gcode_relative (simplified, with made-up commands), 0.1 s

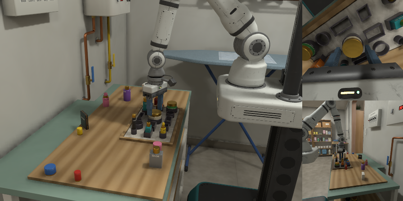R 426 104 75, 0 0 -100, 43 90 0, 63. Base. Camera 237 1168 544, 18 -91 -37, -98 -20 2

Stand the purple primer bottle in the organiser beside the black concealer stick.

G91 G1 X6.5 Y-7.9 Z14.2 A0.0 B0.0 C-0.2 S62.8
